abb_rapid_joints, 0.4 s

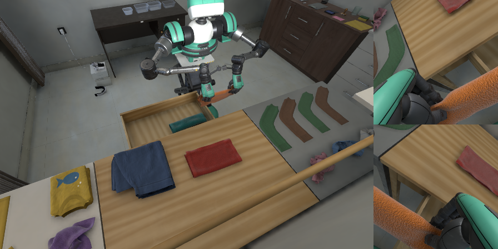R joints 79 54 -76 123 63 -83 70, 435 -114 899, -28 9 -95, 96 0 -29, 8, tips 16 26 125, 21 50 125, 3 48 126, -13 48 122, -28 49 109. L joints 72 41 -69 119 57 -91 73, 439 59 899, -29 -10 -95, -96 0 29, 7, tips 16 -26 125, 21 -48 125, 3 -48 126, -12 -47 122, -28 -49 109. Torso joints 230. Base. Camera 1162 -606 1738, -55 25 -80, 41 91 1
T_ROB_R: MoveAbsJ [78.9,53.6,-75.6,123.1,62.6,-83.2,70.4], vmax, fine, tool0;
T_ROB_R: g_MoveTo 8.2;
T_ROB_R: Set_thumb [15.9,25.8,124.8];
T_ROB_R: Set_index [20.7,49.6,125.4];
T_ROB_R: Set_middle [3.2,48.4,126.4];
T_ROB_R: Set_ring [-12.9,47.8,121.7];
T_ROB_R: Set_little [-27.9,48.7,109.3];
T_ROB_L: MoveAbsJ [72.3,41.0,-69.0,118.7,56.5,-91.1,73.0], vmax, fine, tool0;
T_ROB_L: g_MoveTo 7.5;
T_ROB_L: Set_thumb [15.9,-25.7,124.8];
T_ROB_L: Set_index [20.9,-48.2,124.9];
T_ROB_L: Set_middle [2.7,-48.2,125.7];
T_ROB_L: Set_ring [-12.5,-47.4,122.0];
T_ROB_L: Set_little [-27.7,-49.0,109.0];
Set_torso [230.2];
Set_base [0.0,0.0,0.0];

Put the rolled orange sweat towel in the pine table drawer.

T_ROB_R: MoveAbsJ [78.2,56.0,-77.8,129.1,61.0,-83.0,74.5], vmax, fine, tool0;
T_ROB_R: g_MoveTo 0.0;
T_ROB_R: Set_thumb [19.3,65.2,108.5];
T_ROB_R: Set_index [18.8,28.5,115.1];
T_ROB_R: Set_middle [5.2,36.5,119.9];
T_ROB_R: Set_ring [-12.6,47.4,121.3];
T_ROB_R: Set_little [-27.8,48.7,109.3];
T_ROB_L: MoveAbsJ [69.9,43.5,-69.8,125.1,54.9,-91.9,76.6], vmax, fine, tool0;
T_ROB_L: g_MoveTo 0.0;
T_ROB_L: Set_thumb [19.1,-64.9,108.5];
T_ROB_L: Set_index [18.9,-28.3,114.7];
T_ROB_L: Set_middle [5.2,-37.3,119.3];
T_ROB_L: Set_ring [-12.4,-47.1,121.9];
T_ROB_L: Set_little [-27.6,-48.4,108.9];
Set_base [0.1,0.1,0.0];
